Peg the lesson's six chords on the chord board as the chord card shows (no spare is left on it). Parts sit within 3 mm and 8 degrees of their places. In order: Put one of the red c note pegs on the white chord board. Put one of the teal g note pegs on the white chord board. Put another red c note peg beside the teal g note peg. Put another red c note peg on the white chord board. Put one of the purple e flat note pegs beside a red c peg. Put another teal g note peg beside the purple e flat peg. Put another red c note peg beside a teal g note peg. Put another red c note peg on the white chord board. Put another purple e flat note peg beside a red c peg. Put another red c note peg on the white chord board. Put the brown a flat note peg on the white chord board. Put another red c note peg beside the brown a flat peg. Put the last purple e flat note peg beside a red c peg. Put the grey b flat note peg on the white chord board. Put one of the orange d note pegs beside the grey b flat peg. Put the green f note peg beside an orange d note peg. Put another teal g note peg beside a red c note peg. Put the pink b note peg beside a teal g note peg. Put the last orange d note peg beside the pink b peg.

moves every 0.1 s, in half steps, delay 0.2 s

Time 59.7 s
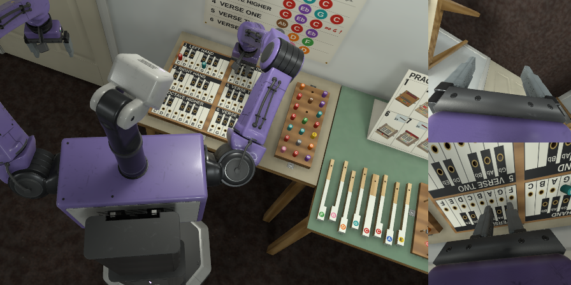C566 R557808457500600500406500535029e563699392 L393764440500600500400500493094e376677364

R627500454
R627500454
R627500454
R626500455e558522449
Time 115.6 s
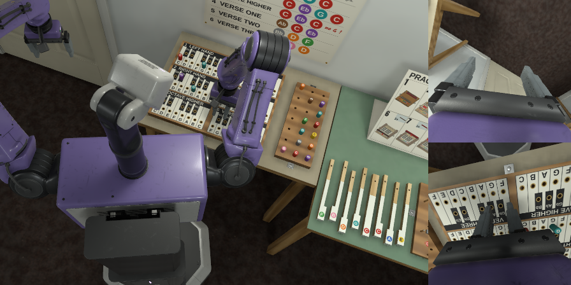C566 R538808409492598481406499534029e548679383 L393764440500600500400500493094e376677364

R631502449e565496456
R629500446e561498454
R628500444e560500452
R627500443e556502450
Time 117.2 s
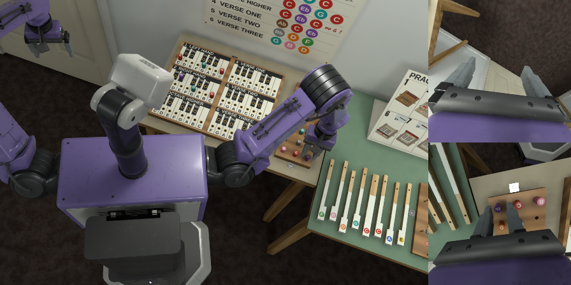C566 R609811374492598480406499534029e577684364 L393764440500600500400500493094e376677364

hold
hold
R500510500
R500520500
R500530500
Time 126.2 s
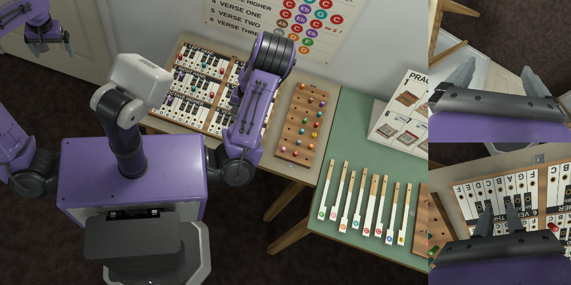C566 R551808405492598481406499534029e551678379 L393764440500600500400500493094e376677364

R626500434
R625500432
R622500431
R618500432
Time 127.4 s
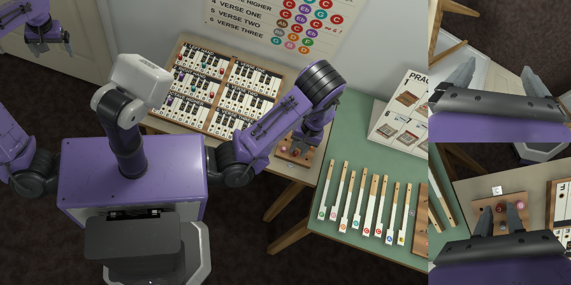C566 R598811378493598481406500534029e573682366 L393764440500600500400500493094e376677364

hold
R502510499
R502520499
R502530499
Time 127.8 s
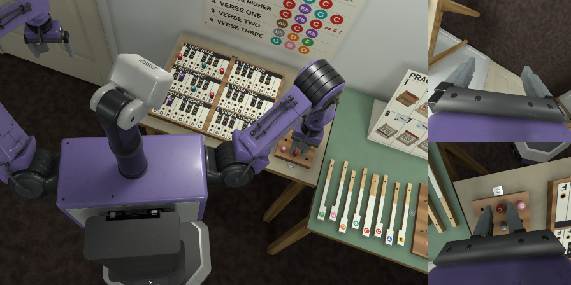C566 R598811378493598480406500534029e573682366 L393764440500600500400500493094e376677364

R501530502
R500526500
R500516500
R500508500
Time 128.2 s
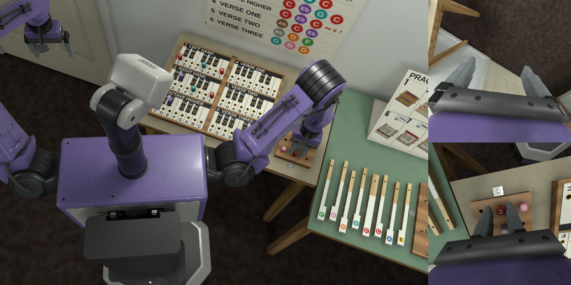C566 R598816378493598480406500534029e575685368 L393764440500600500400500493094e376677364

hold
hold
R500500500500500500479
hold
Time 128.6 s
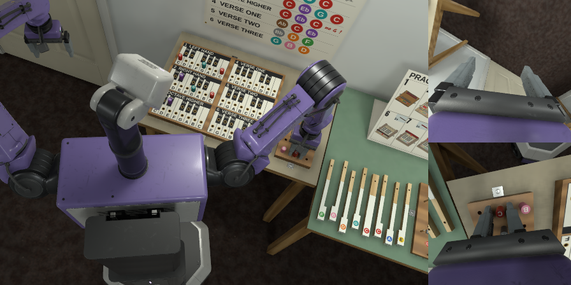C566 R598817378493598480406500534029e576686369 L393764440500600500400500493094e376677364

hold
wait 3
R500486500
R498468501
R490442506
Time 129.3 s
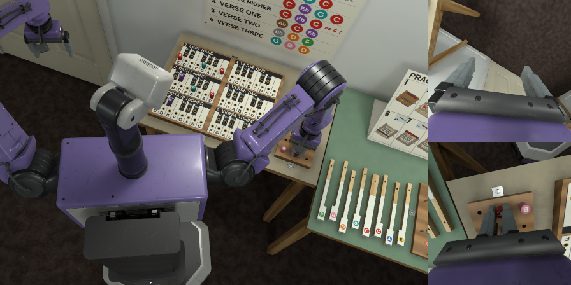C566 R598817378493598480406500534015e576686369 L393764440500600500400500493094e376677364

R476428518
R447436539
R419458559
R399480572
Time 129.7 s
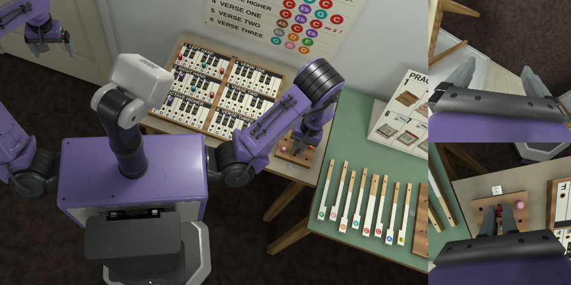C566 R596808380493598481406500534015e569678366 L393764440500600500400500493094e376677364

R390494573
R383500570
R380502565
R376500558
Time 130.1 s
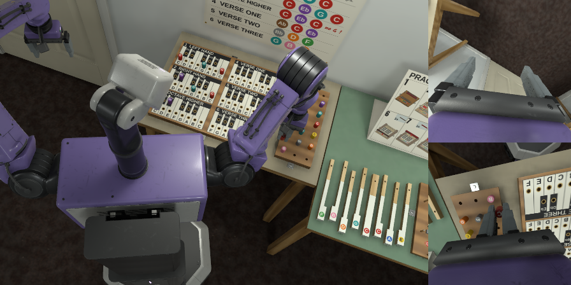C566 R577804393494598480406501534015e558675372 L393764440500600500400500493094e376677364

R372500553
R371500547
R369502541
R368502535
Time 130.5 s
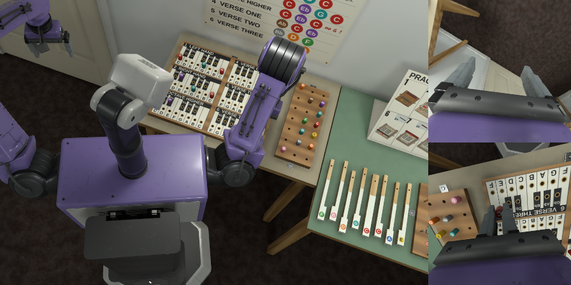C566 R555804403494598480406501534015e546675378 L393764440500600500400500493094e376677364

R365502530
R364500525
R367504518
R381516510
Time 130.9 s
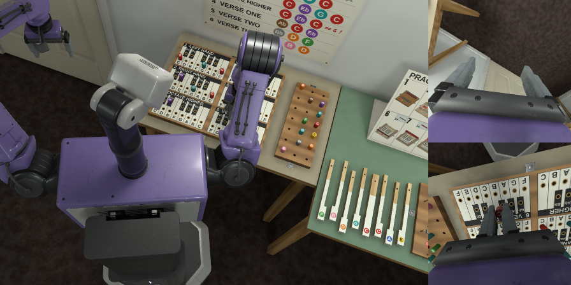C566 R533804408494598480406501534015e533675381 L393764440500600500400500493094e376677364

R400532507
R436542503
R466544503
R489530502
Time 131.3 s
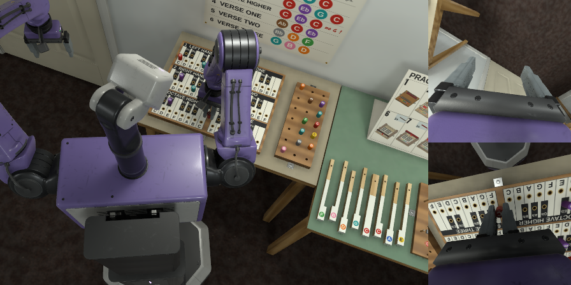C566 R516807409494598480406501534015e523679385 L393764440500600500400500493094e376677364

hold
hold
R500500500
hold
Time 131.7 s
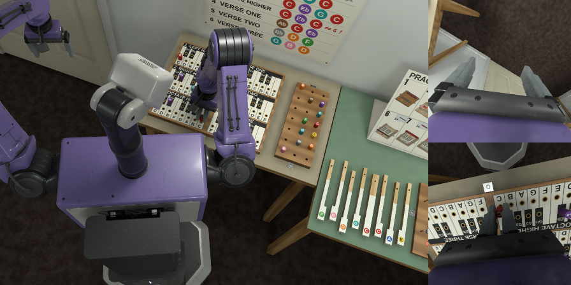C566 R513812410493598480406500534015e523681388 L393764440500600500400500493094e376677364

hold
R500504500
R499508498
R497510499
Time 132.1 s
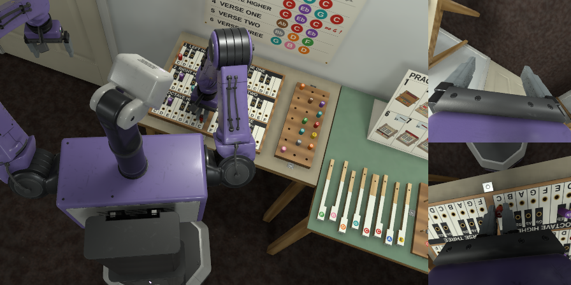C566 R513812410493598480406500534015e523681388 L393764440500600500400500493094e376677364

R497512499
R500512500
R500512500
R500512500
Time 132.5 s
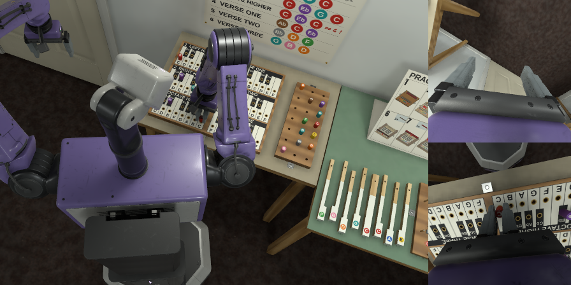C566 R513814410493598480406500534015e523683389 L393764440500600500400500493094e376677364

R500512500
R500512500
R500512500
hold
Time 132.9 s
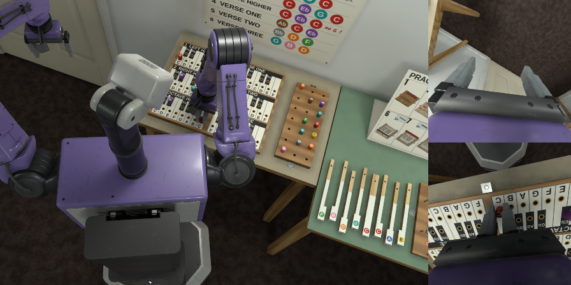C566 R513816410493598480406500534015e523684390 L393764440500600500400500493094e376677364

hold
hold
R500502500500500500514
hold
hold
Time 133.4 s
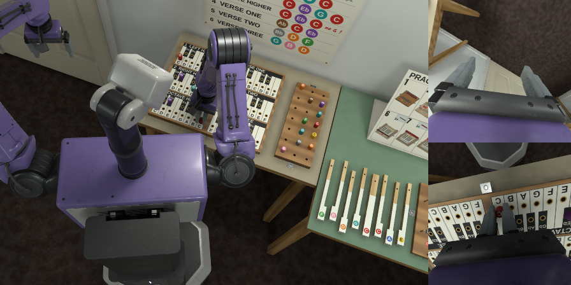C566 R513817410493598480406500534015e523685391 L393764440500600500400500493094e376677364

hold
R500496500
R500484500
R503470501
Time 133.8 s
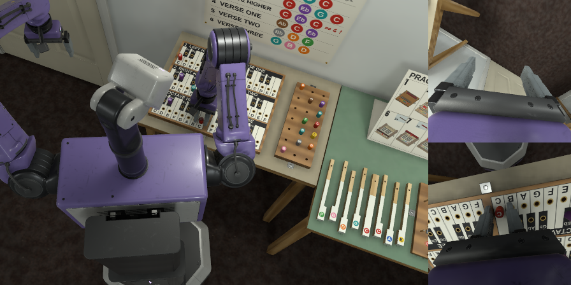C566 R513817410493598480406500534029e523685391 L393764440500600500400500493094e376677364

R519454507
R543448515
R575458528
R603476539502500499500
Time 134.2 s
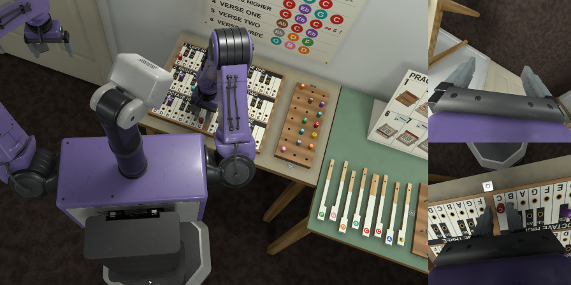C566 R516811411493598480406500534029e525681387 L393764440500600500400500493094e376677364

R621492544503500498500
R628500544506500498500
R628502541508500497500
R630502540508500497500
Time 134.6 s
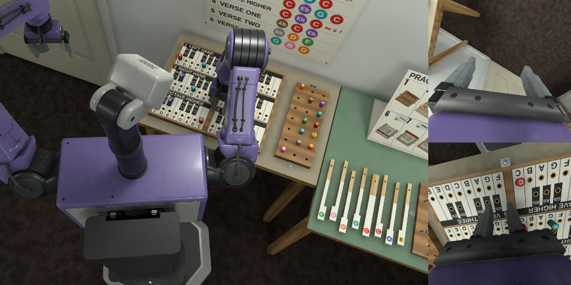C566 R537808419493598483406500534029e535680387 L393764440500600500400500493094e376677364

R631500538507500496500
R632500536507500496500
R633500534508500495500
R632502532508500495500
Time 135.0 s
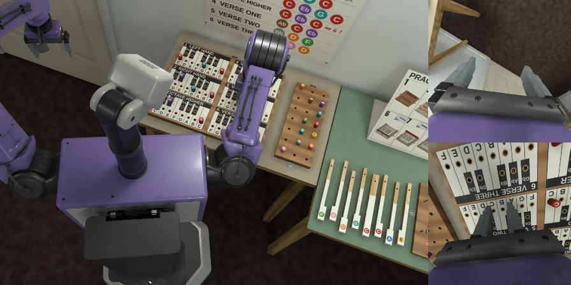C566 R557808424494599486406500535029e547683387 L393764440500600500400500493094e376677364

R633500529508500495500
R633500526510500496500
R635500525510500496500
R635500523510500496500
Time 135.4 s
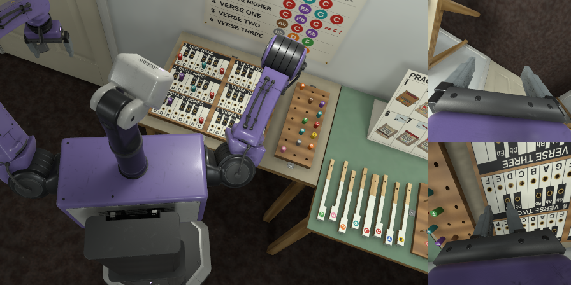C566 R582808430496600492406500535029e558688387 L393764440500600500400500493094e376677364

R634500521508500495500
R631500516507500496500
R621502515507500496500
R607506512508500497500
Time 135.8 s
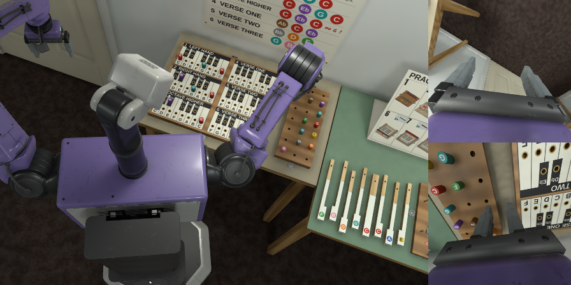C566 R603808433498600496406500534029e570695385 L393764440500600500400500493094e376677364

R579516509
R548522505505500497500
R521518503
hold
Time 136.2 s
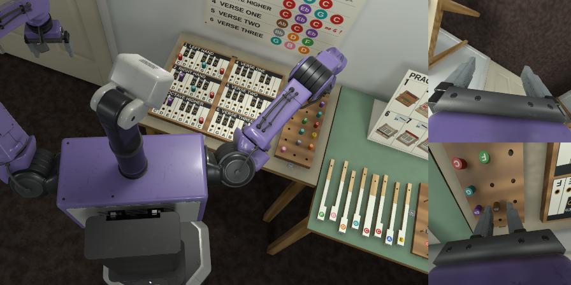C566 R618810435499600499406499534029e577704384 L393764440500600500400500493094e376677364

R501502502502500499500
hold
R500500500
hold
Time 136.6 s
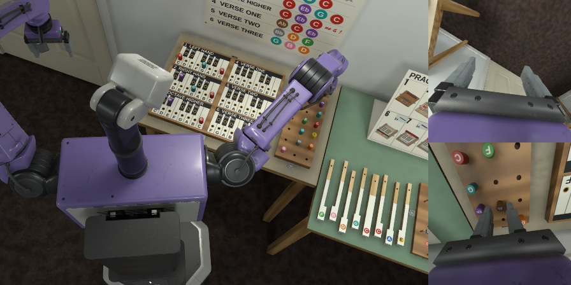C566 R619811435500600500406500534029e578705384 L393764440500600500400500493094e376677364

R498508501
R497518502
R497528502
R498530501
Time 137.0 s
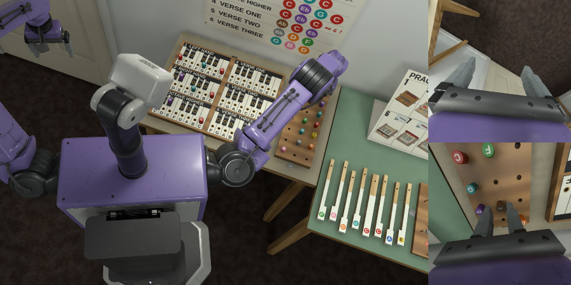C566 R619813435500600500406500534029e578705384 L393764440500600500400500493094e376677364

R500524500
R500516500
R500508500
hold
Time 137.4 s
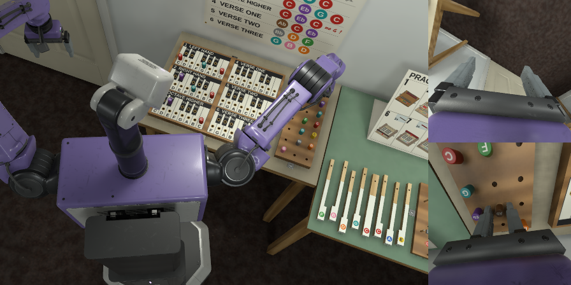C566 R619817435500600500406500534029e578708385 L393764440500600500400500493094e376677364

hold
R500500500500500500479
hold
hold
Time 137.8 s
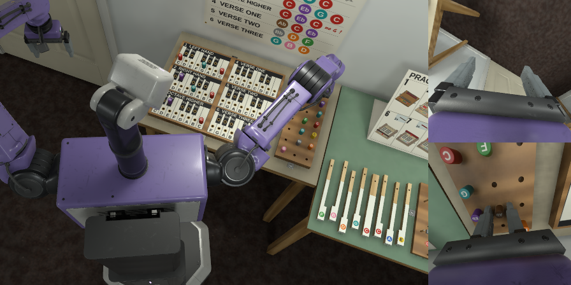C566 R619818435500600500406500534021e578709385 L393764440500600500400500493094e376677364

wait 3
R500484500
R497466499
R487440506
R470428512
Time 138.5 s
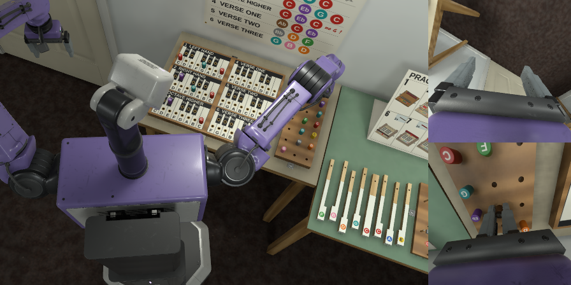C566 R619815435500600500406500534015e578707385 L393764440500600500400500493094e376677364

R438436530
R409458544
R386482556
R378494559
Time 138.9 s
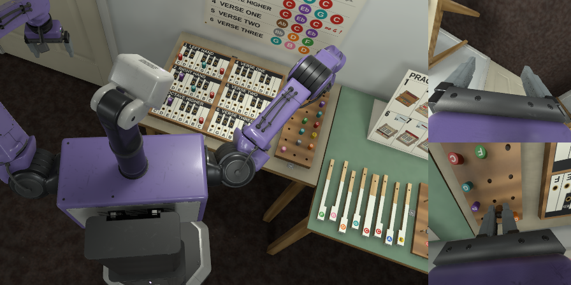C566 R610805439500600500406500535015e572699385 L393764440500600500400500493094e376677364

R375500561
R377500560
R376500558
R377500560
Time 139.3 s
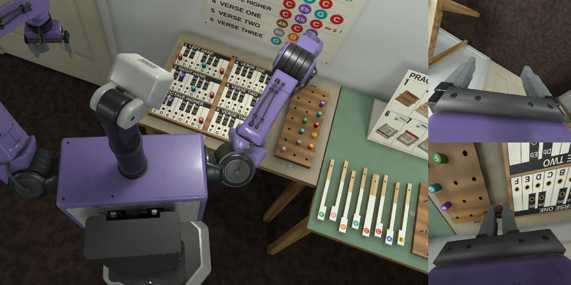C566 R589804450500600500406501534015e561696391 L393764440500600500400500493094e376677364

R377502560
R380504558
R391516553
R409530544
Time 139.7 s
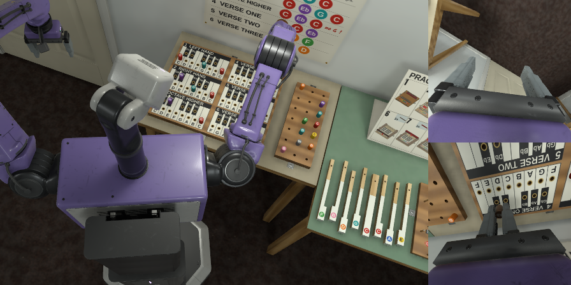C566 R568804460500600499406501535015e549697397 L393764440500600500400500493094e376677364

R442542528
R471544514
R493530504
hold
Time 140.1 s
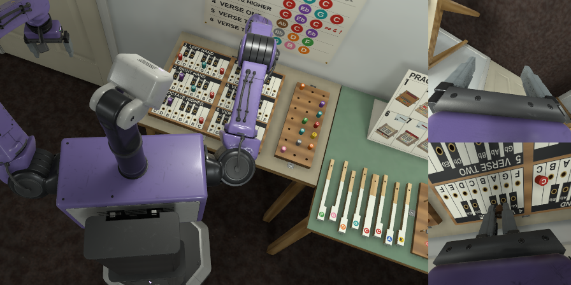C566 R556810466500600499406501534015e542703402 L393764440500600500400500493094e376677364

hold
R499500498
hold
hold
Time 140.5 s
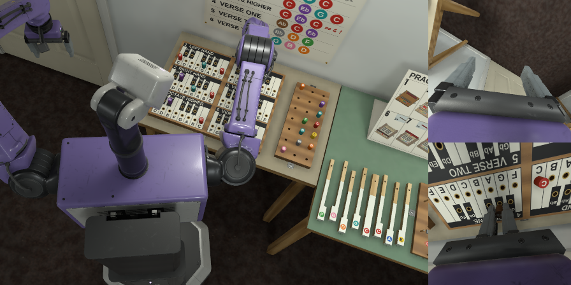C566 R556812466500600500406500534015e542704402 L393764440500600500400500493094e376677364

R500504500
R500508500
R499510498
R499512498
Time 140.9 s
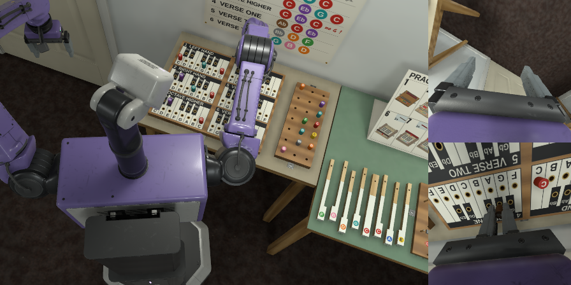C566 R556813466500600500406500534015e542705402 L393764440500600500400500493094e376677364

R500512500
R500512500
R500512500
R500512500
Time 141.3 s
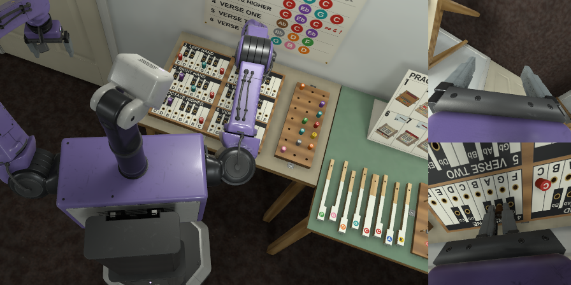C566 R556815466500600500406500534015e542706403 L393764440500600500400500493094e376677364

R500512500
R500512500
hold
hold
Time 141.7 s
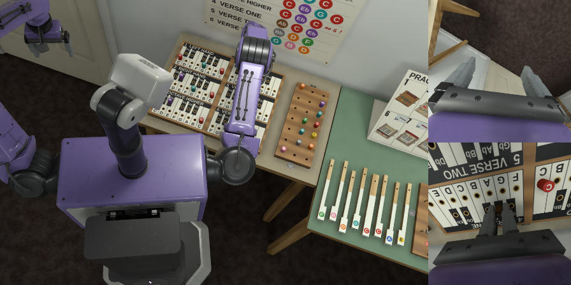C566 R556817466500600500406500534015e542708403 L393764440500600500400500493094e376677364

hold
R500500500500500500514
hold
hold
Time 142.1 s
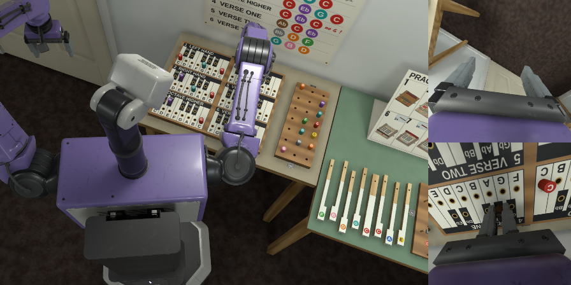C566 R556818466500600500406500534029e542708404 L393764440500600500400500493094e376677364

hold
R502498499
R502486499
R503470498
R515452486
R533444470
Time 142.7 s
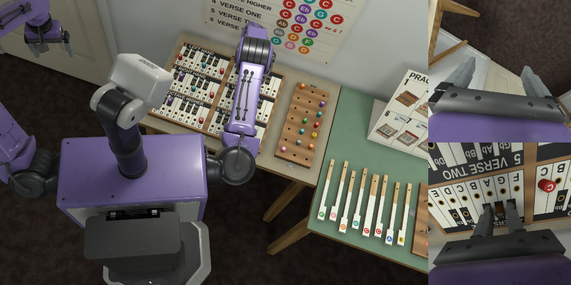C566 R556816466500600500406500534029e542707403 L393764440500600500400500493094e376677364

R562456444
R584476427
R599494413
R603500413
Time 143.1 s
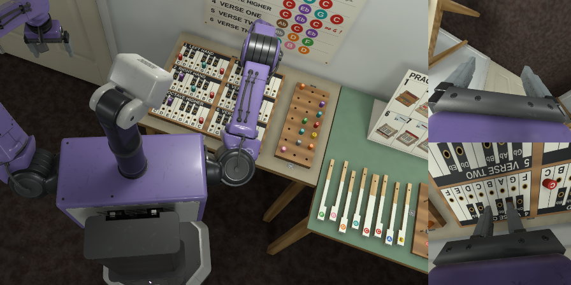C566 R564808458500600500406500534029e547697398 L393764440500600500400500493094e376677364

R604500410
R602498411
R603498408
R601500409
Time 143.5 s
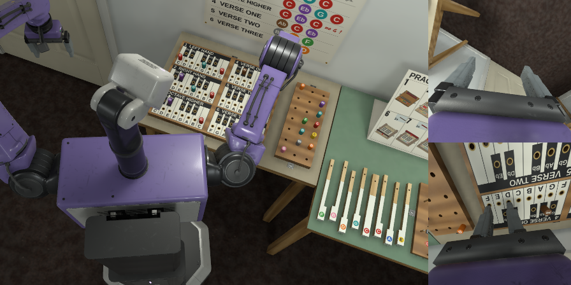C566 R582808443500600500406500534029e558692390 L393764440500600500400500493094e376677364

R603502408
R602502411
R602500411
R600500412e559502441
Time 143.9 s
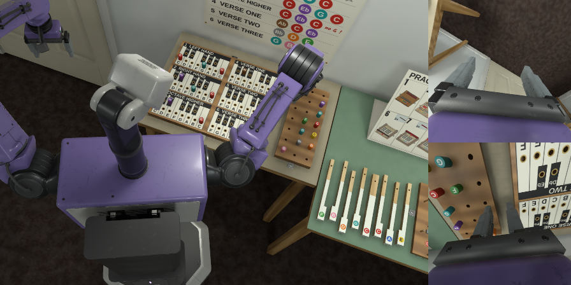C566 R602808425500600500406500534029e569690381 L393764440500600500400500493094e376677364

R594502416
R583508426
R561516447
R538522466
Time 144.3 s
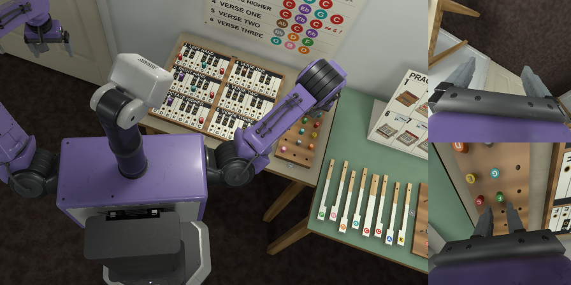C566 R618809411500600500406500534029e579691371 L393764440500600500400500493094e376677364

R519518485
hold
hold
hold
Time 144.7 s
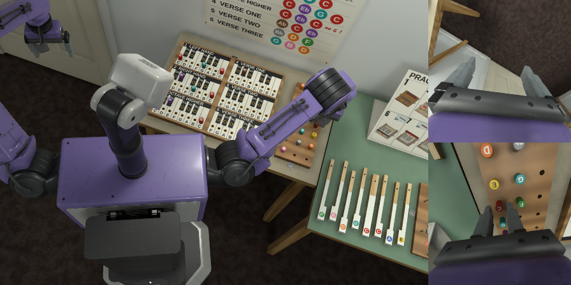C566 R622812409500600500406500534029e582694369 L393764440500600500400500493094e376677364

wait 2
R497508499
R497518499
R497528499
R500528500
